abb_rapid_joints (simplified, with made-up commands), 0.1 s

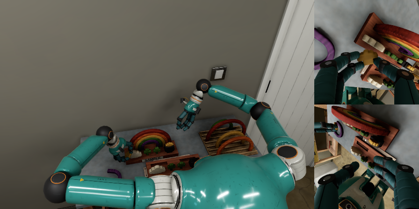R joints 87 38 -51 88 -70 85 -50, 429 42 191, -28 51 -81, 39 -72 -58, 30, tips 0 -24 146, 12 22 147, -12 23 147. L joints 29 99 -24 119 -73 59 -29, 388 332 90, 19 -36 -92, 48 -78 40, 22, tips 0 22 145, 12 -22 147, -12 -12 146. Torso joints 473. Base. Camera -372 332 1016, 76 -16 -63, -21 -98 -1
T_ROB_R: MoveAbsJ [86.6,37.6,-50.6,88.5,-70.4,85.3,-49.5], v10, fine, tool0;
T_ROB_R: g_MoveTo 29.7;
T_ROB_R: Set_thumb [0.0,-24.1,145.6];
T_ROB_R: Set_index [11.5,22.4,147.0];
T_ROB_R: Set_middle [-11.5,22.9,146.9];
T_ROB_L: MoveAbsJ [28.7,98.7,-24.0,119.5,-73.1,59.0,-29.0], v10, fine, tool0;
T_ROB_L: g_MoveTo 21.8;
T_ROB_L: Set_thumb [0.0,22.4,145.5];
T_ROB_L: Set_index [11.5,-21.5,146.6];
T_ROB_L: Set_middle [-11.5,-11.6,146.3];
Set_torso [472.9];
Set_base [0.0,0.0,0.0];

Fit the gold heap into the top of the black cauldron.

T_ROB_R: MoveAbsJ [86.6,37.5,-50.7,88.6,-70.6,85.2,-49.6], v10, fine, tool0;
T_ROB_R: Set_thumb [0.0,-24.2,145.6];
T_ROB_R: Set_middle [-11.5,22.3,146.8];
T_ROB_L: MoveAbsJ [28.7,96.1,-21.9,122.8,-74.4,56.3,-42.0], v300, fine, tool0;
T_ROB_L: g_MoveTo 6.8;
T_ROB_L: Set_thumb [0.0,12.4,142.5];
T_ROB_L: Set_index [11.5,-13.0,144.4];
T_ROB_L: Set_middle [-11.5,-3.9,143.5];
